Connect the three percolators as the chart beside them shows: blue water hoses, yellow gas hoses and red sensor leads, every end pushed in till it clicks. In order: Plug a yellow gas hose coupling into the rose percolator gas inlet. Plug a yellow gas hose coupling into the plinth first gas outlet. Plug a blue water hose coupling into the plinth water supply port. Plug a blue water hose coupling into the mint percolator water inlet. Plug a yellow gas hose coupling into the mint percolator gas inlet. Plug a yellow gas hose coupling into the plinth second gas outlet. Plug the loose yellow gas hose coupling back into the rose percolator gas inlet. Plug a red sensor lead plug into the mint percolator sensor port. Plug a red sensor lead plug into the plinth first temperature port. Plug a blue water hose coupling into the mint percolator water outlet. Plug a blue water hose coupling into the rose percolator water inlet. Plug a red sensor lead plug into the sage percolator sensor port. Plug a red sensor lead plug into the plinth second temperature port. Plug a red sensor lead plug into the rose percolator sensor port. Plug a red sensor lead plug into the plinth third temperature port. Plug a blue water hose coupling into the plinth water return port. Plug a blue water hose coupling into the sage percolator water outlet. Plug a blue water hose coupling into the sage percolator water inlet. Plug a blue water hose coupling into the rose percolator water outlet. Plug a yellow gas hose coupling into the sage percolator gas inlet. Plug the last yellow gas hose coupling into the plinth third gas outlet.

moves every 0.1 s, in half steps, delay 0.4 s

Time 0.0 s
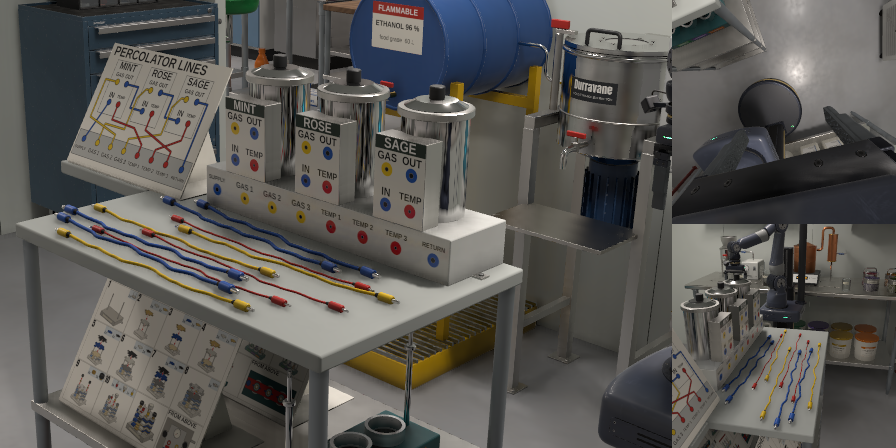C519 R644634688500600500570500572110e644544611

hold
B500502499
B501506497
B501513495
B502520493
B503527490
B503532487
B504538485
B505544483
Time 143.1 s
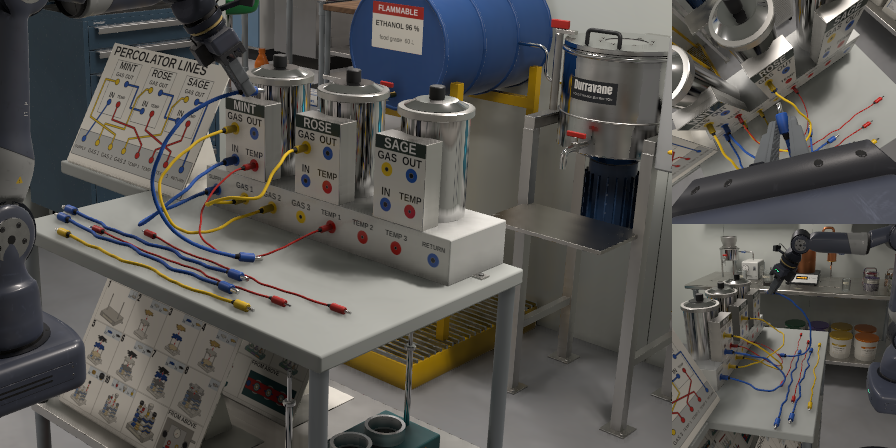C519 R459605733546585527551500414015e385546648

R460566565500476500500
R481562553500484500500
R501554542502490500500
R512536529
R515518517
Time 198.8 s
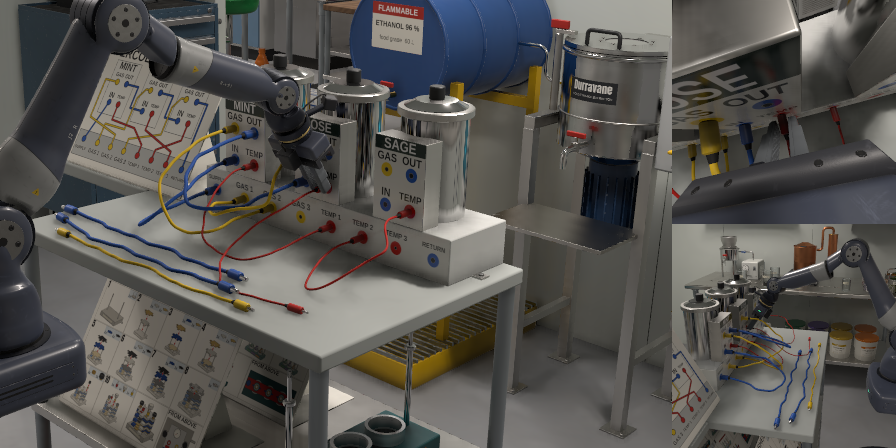C519 R495647738535585539574501432021e416561667

R493480490
R487464483502502498500
R481448477
R482442471500506500500
R488452467500512502500
R493472454500520500500
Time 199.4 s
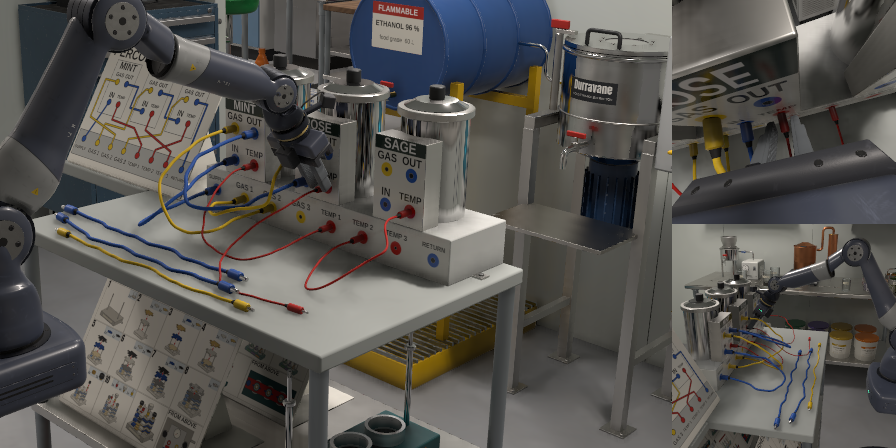C519 R494644737536584540574500432021e413559664

R495494442500528500500
R496510436500534500500
R496518434500536500500
R496526432498538500500
R496528430498538500500
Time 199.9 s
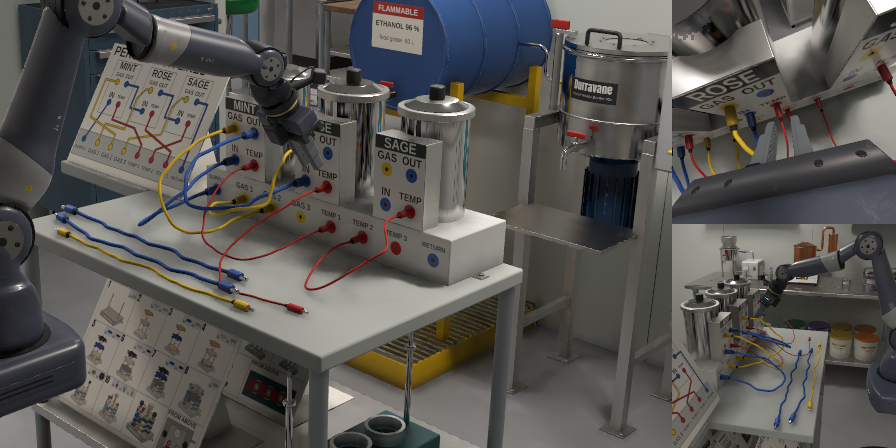C519 R491633728540584537567501426021e406554658

R496528432500538502500
R496528434500538500500
R496530436500538500500
R496530436500538500500
R496532432500538500500
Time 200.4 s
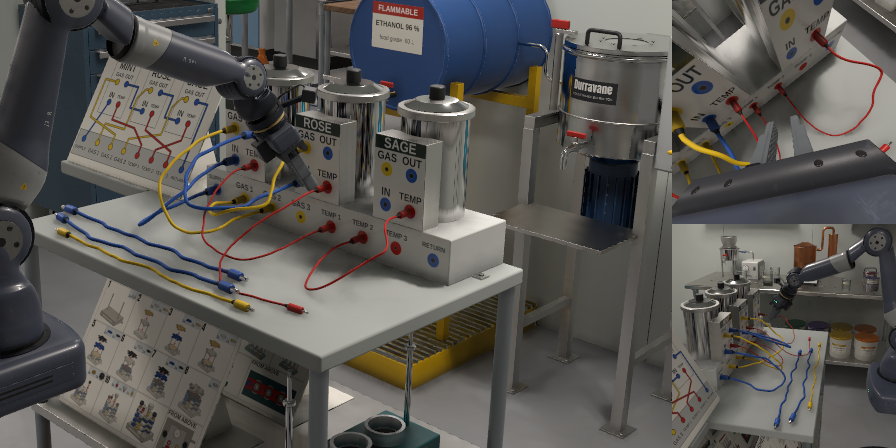C519 R490640709550584519535500406021e401550653

R494532432500538500500
R494530434500538502500
R496530434498538502500
R496530434498538500500
R496530434500538500500
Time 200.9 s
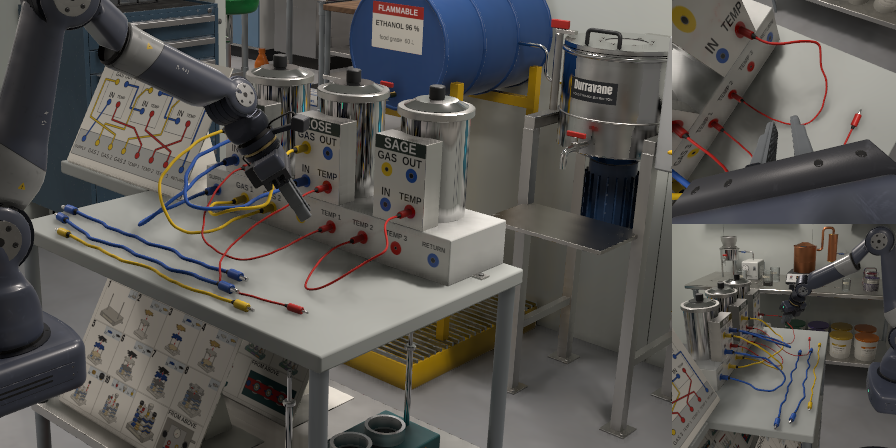C519 R489648691554584500499501400021e401550652

R496530434500538500500
R496530436500536500500
R497532442500532500500
R495534448500528500500
R496532464500520500500
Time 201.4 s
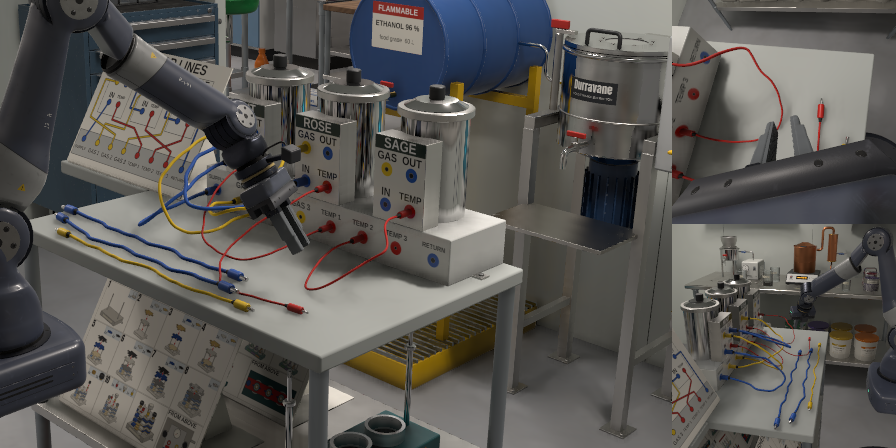C519 R488657673549585481464501407021e406552651

R499524480500512500500
R500514492
hold
hold
R498506500
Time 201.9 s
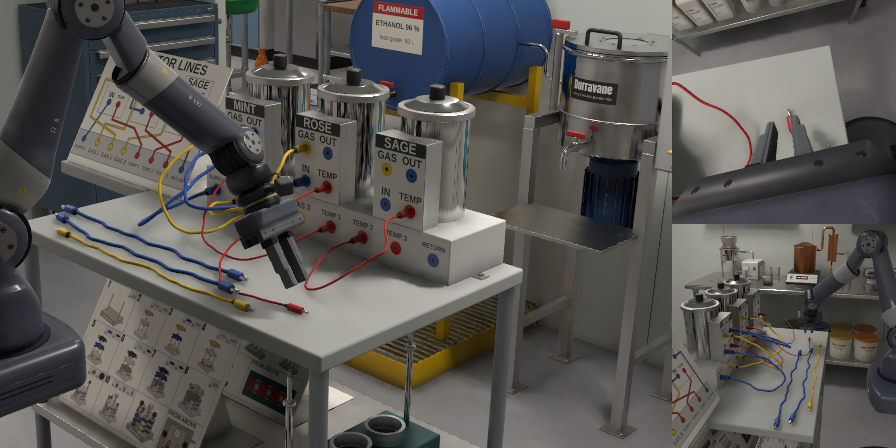C519 R487666660543585470442501419021e412554652

R498514502
R498522502
R496526502
R498524500
R498516498
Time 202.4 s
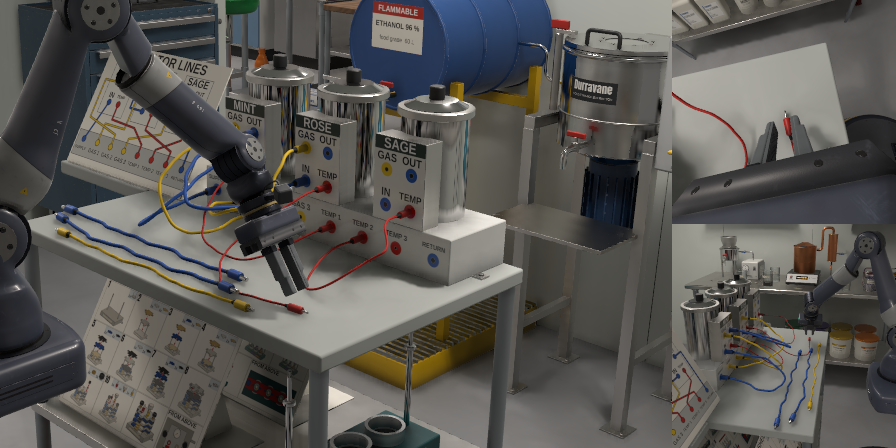C519 R487668660543585469441501420021e413555653

R498510498
R500506500
hold
hold
R498500498500500500479
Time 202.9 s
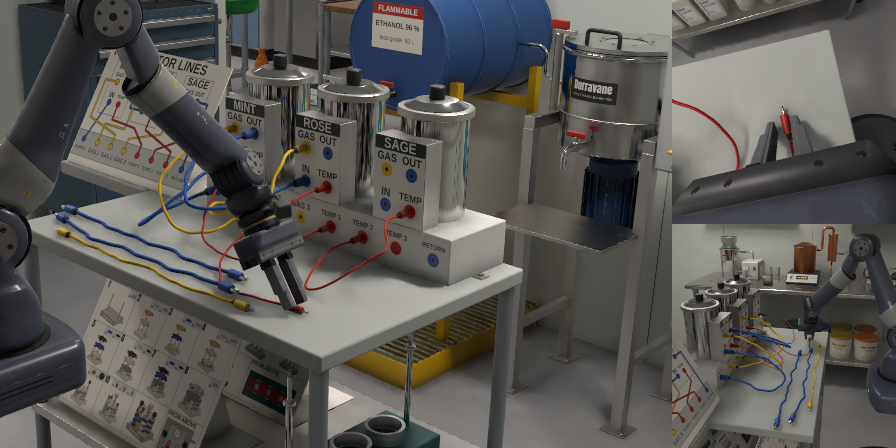C519 R487674660543585469441500419021e416557655

hold
hold
hold
R500498500
R498490500
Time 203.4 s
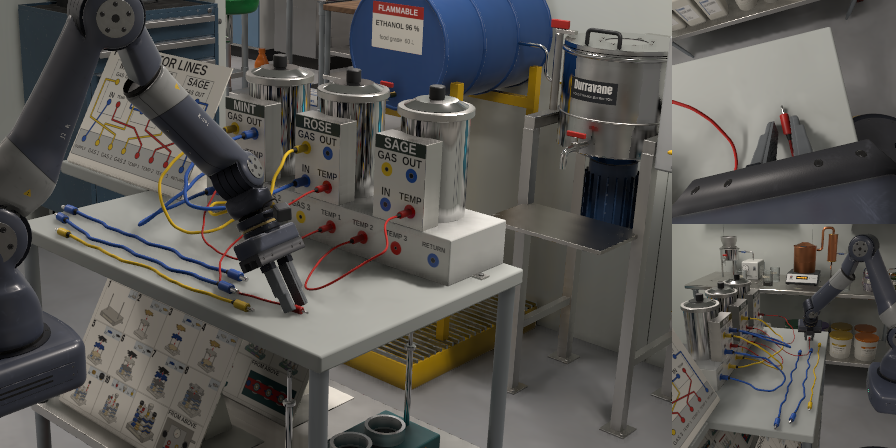C519 R487674660543585469441500419012e417558655

R496482502
R498472506498494500500
R503464510498488502500
R507462516496480502500
R513464517496470502500
R515468519494466502500
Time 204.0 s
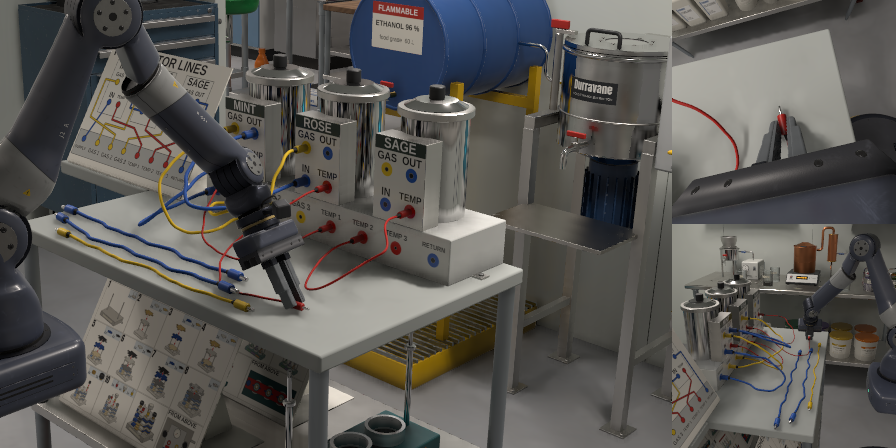C519 R486672661543585469441500419011e414556654

R517470521494466502500
R519472523494464502500
R519474523494464500500
R522478525494464500500
R522482527494464500500
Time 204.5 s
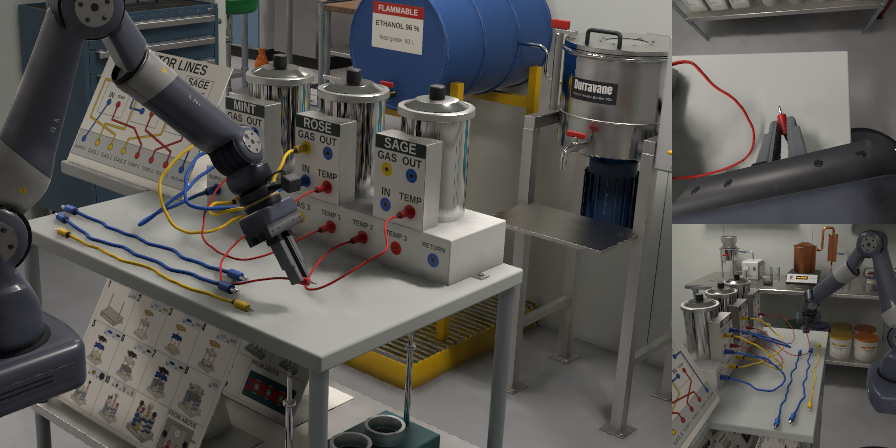C519 R489662665548585477463495407011e409553651

R524484529494464500500
R524486529494464500500
R524486529494464500500
R524486529494464498500
R524486529494464498500
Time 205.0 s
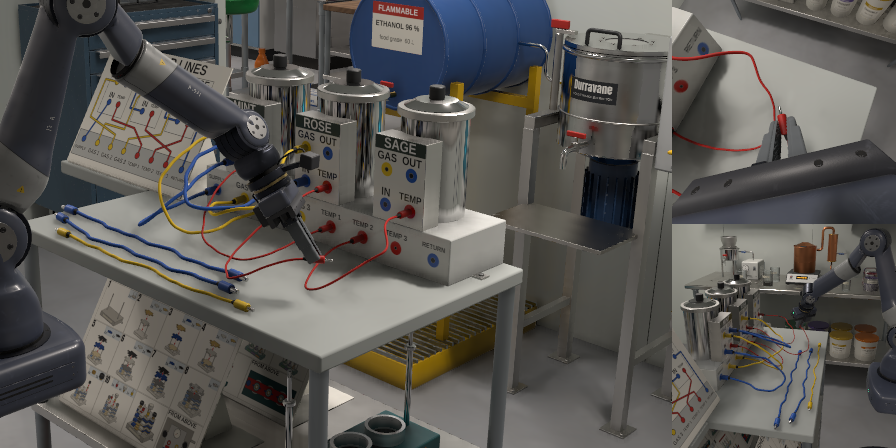C519 R495657673553584489497489401011e408552650

R524486529494464498500
R524486531494462496500
R524486531496462496500
R524486529496462496500
R526486529496464496500
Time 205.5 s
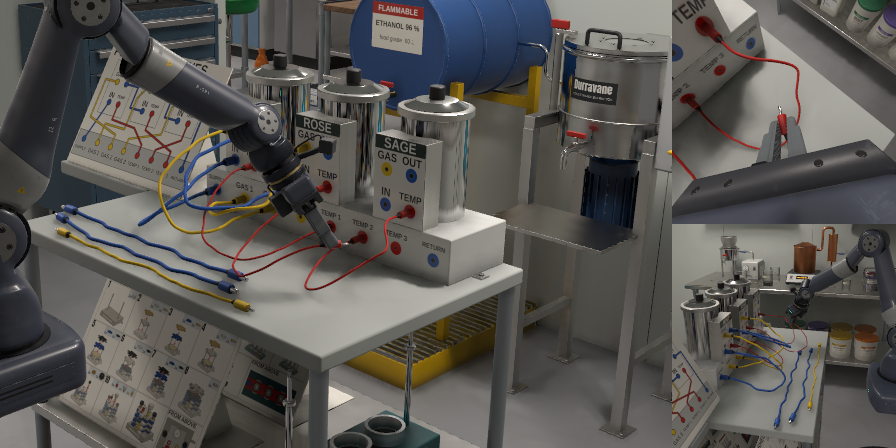C519 R502653681554584503530483406011e410553650

R524492527496466496500
R520504525496468496500
R515530519496476496500
R513552515498486496500
R513564515500492498500
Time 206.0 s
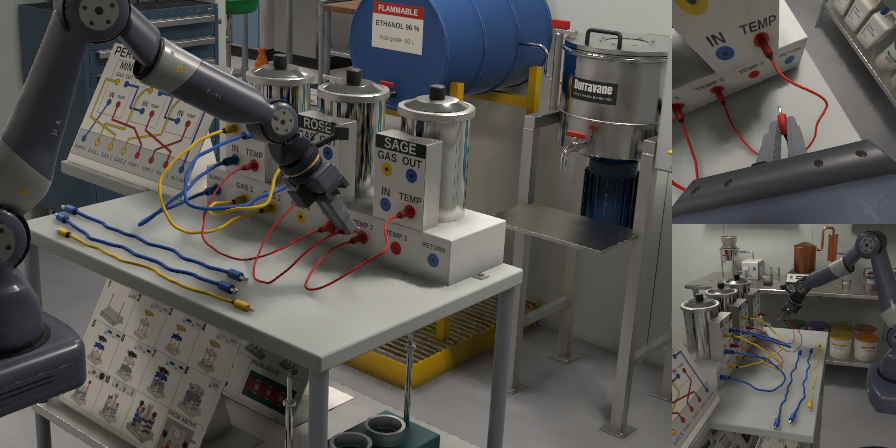C519 R509649689554583518560478423011e414555650

R517562519
R517542519500500500500
R515520517
R509506510
hold
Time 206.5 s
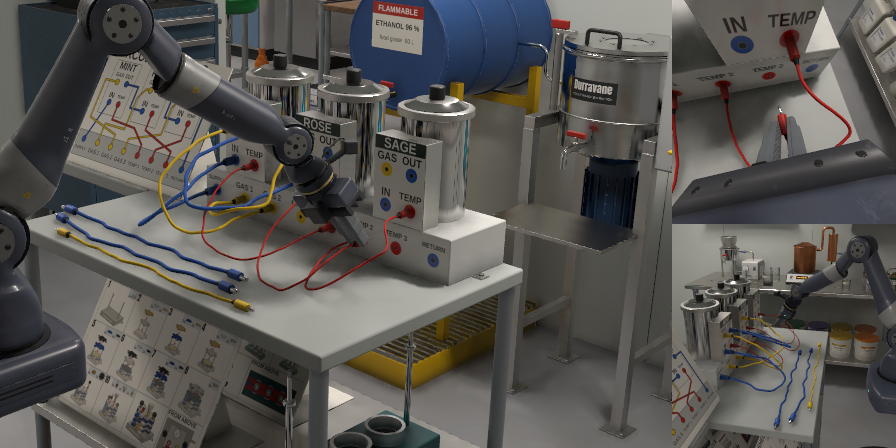C519 R513659694552582524571475434011e422560653

hold
hold
R507498510
R517496519
R526498527
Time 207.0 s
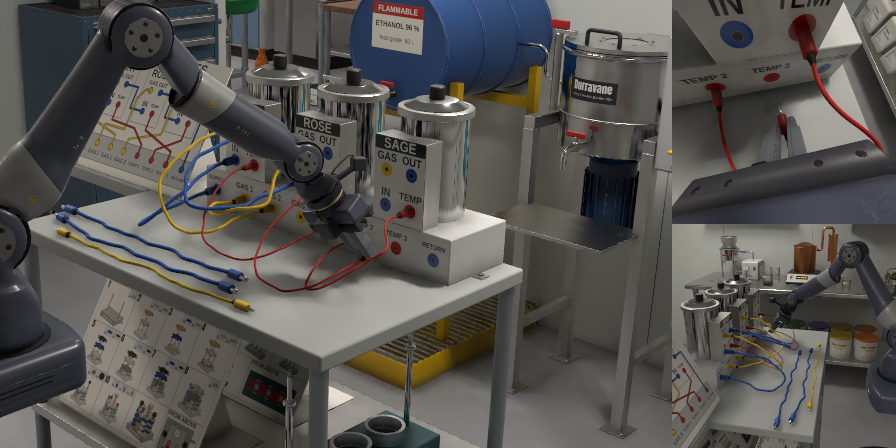C519 R517666698552582524571475434011e427565657

R530498530
R526498529
R521496523
R515498517
R513498515
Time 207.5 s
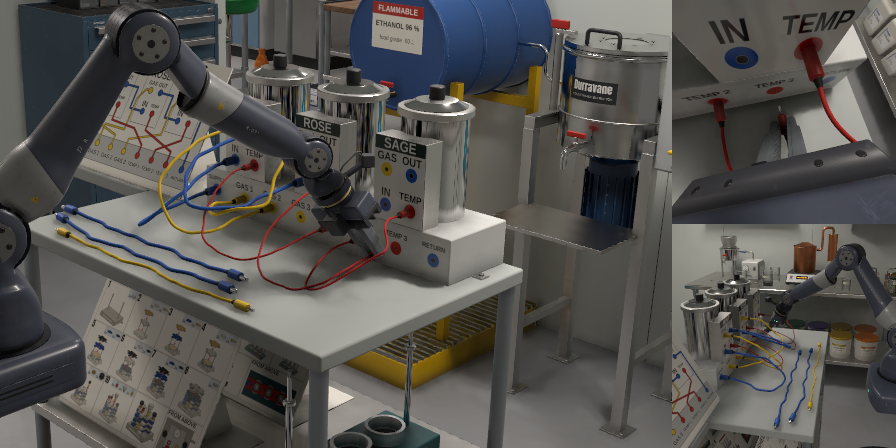C519 R522666704552582524571475434011e430568660

R515496515502500498500
R517496517
R517496517
R515496513
R511494509
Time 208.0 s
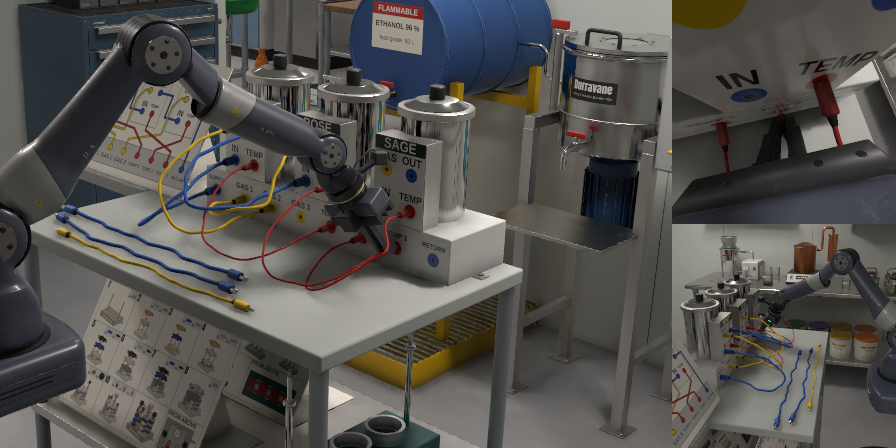C519 R526666708551583524571475434011e433572662

R508494506
R504494502
R502494500
R500494500
hold
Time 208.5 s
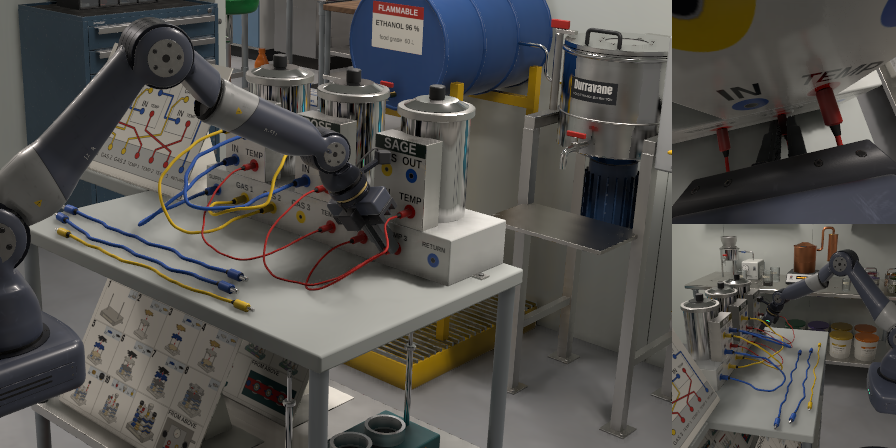C519 R527666709551583523571475434011e433573663

hold
R498498498500500500500
hold
hold
hold
R498498498500500500510
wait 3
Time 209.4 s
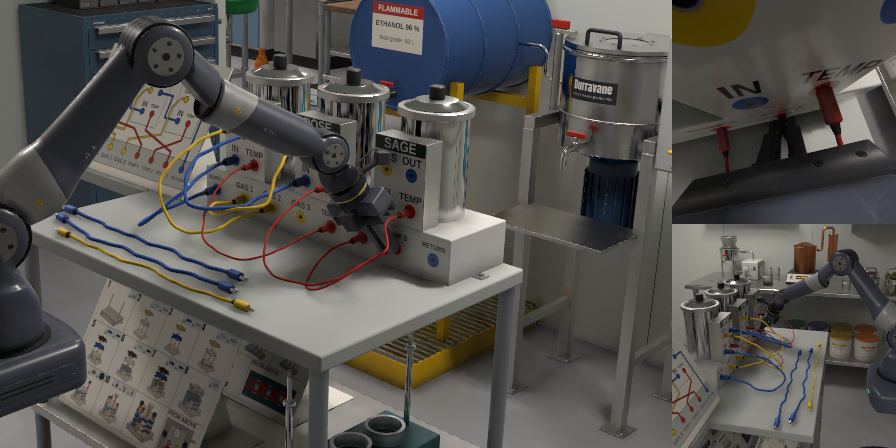C519 R527666709551582524571475434011e433572663

R498494498
R492486494502500498500
R483474489
R471460482
R461446478
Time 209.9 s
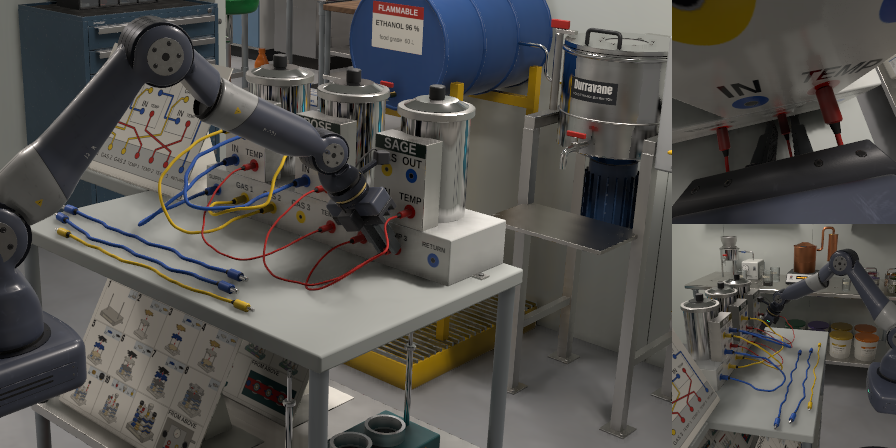C519 R526665709551582524571475434021e433572662

R452438475500502500500
R448440475500506500500
R449456477502514502500
R451476479504522504500
R455496481504530504500
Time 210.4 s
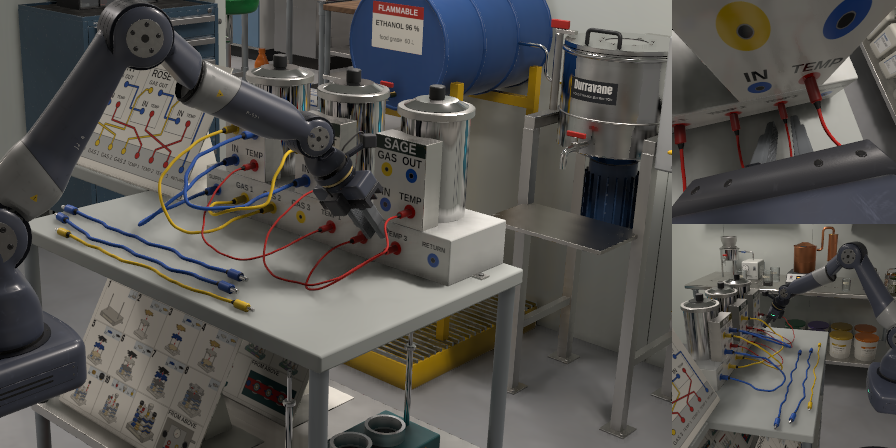C519 R518654704553582524570475433021e423562657

R455506483504534504505
R457512483504536504500
R455512481504536504500
R455512481504536504500
R457512483506536502500
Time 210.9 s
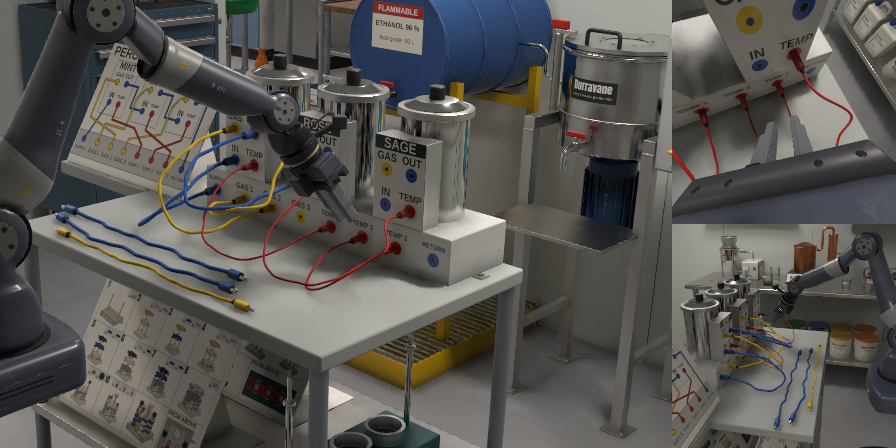C519 R505649698555582515554478419023e412555654

R457514483506538502500
R455512481506536502500
R455510483506536502500
R457512483506536502500
R457514483506536502500
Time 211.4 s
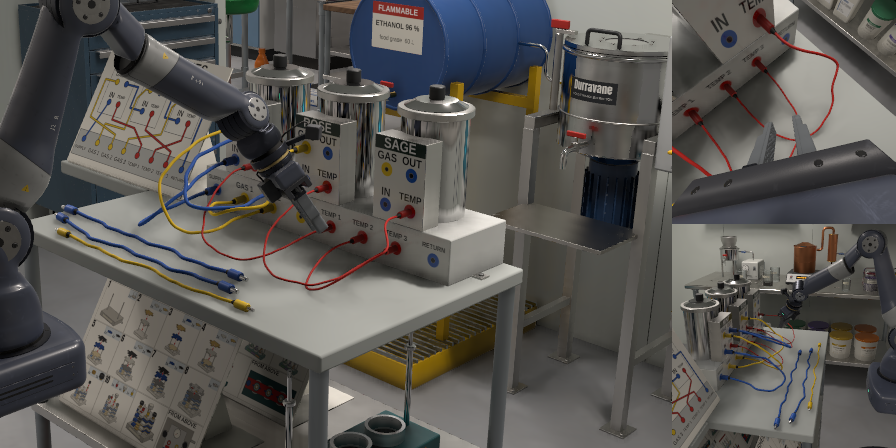C519 R493653693555583499523484404026e406553655

R455512481506536500500
R457510483506536500500
R457512483506536500500
R457514481506536500500
R455514481506536500500
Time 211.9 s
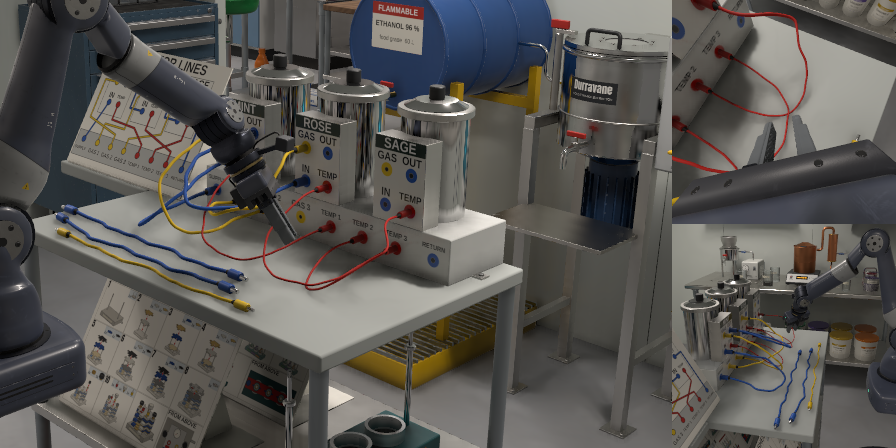C519 R481656689552584486490489401026e402551656

R455512483506536498500
R455512481506536498500
R455512481504536498500
R459514482504532498500
R465520486504528498500
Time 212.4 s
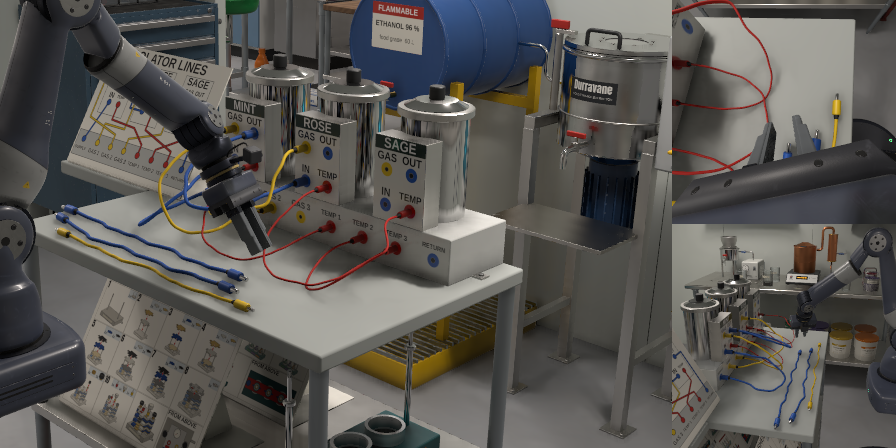C519 R469660684546585473457495410026e399551658

R473522488504524500500
R481520491502514500500
R490516497500506500500
R496508498500502500500
hold
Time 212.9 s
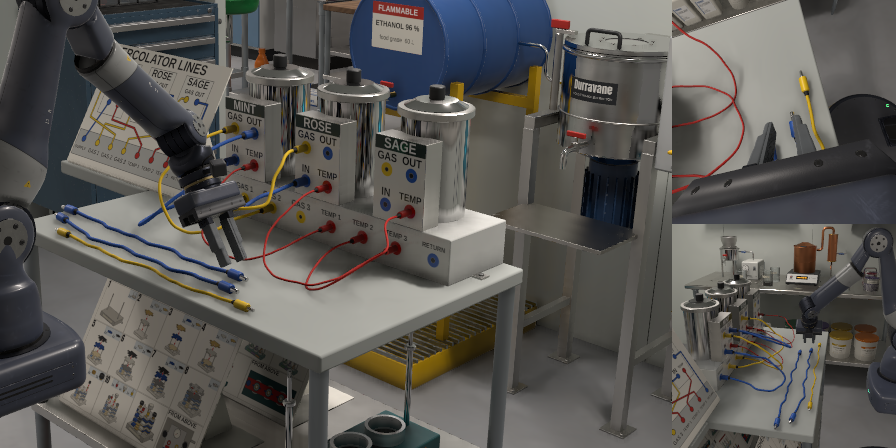C519 R459664680539585464433500426026e399551660

hold
R500506500
R500514502500498500500
R498522502500496500500
R498528502502496500500
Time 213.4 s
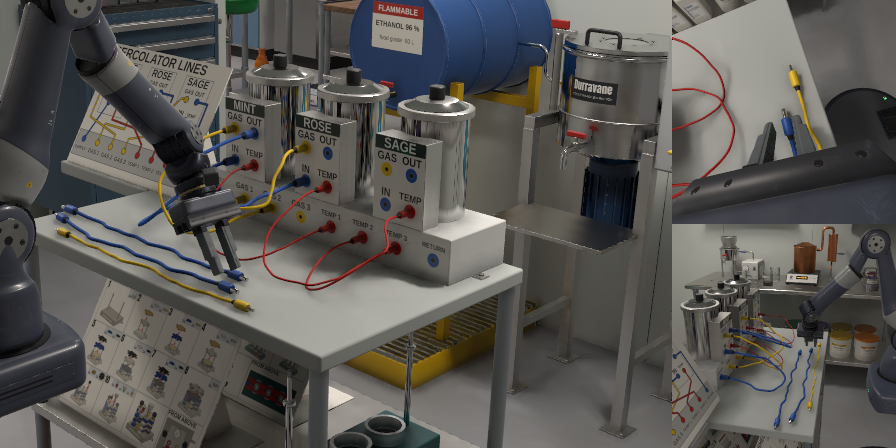C519 R457667679538585463431500428026e399552661

R498524500
R498516498500498500500
R500510498
R500508500
hold
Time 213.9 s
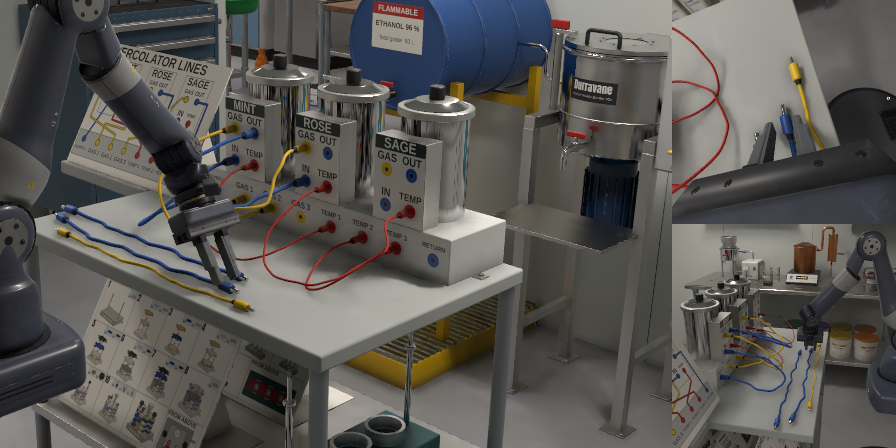C519 R457672680539585465432500426026e401554664

hold
R500498498500500500474
hold
hold
hold
hold
